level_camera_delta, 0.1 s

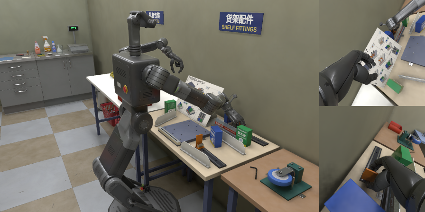R 509 751 1466, 24 96 15, 53 0 -85, 34, tips 15 22 124, 24 71 125, 6 71 125, -10 40 66, -21 39 59. L 117 441 1763, 0 100 0, -99 0 10, 22, tips 15 -28 124, 24 -65 125, 6 -65 125, -10 -40 66, -22 -39 60. Base. Camera 786, -1 37 93, 100 2 0

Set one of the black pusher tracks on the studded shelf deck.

R500502501500500500492t500504500i500495500m500495500r500499500l500500499 L500500500500500500501t500500500i500500500m500500500r500500499l500500499 B500500500
